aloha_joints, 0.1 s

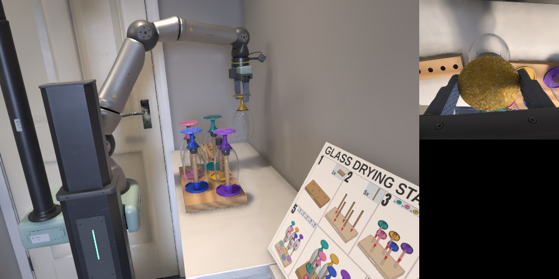R joints 59 28 -19 73 9 80 7, 224 -536 303, 0 0 -100, -99 -11 0, 71. Torso joints 482. Base. Camera -923 -211 489, 95 -15 -28, -18 -98 -8
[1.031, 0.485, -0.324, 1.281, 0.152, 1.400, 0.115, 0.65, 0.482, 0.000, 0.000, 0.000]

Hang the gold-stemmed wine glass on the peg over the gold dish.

[1.064, 0.402, -0.345, 1.340, 0.135, 1.423, 0.058, 0.58, 0.482, 0.000, 0.000, 0.000]
